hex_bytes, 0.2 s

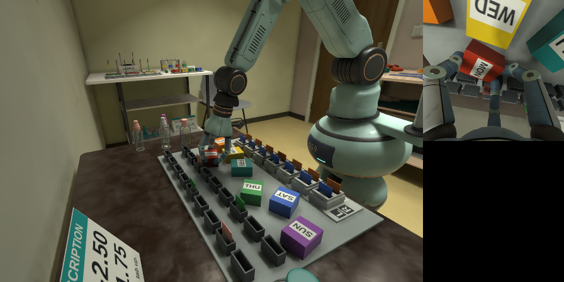R -10 332 629, -24 97 -1, 5 0 -100, 54, tips 0 -62 149, 17 13 147, -17 13 148. Base. Camera 376, -1 40 92, 100 3 0

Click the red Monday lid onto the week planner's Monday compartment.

800800800800800800BBF8008307F57D97B67E18317B77DB800800800
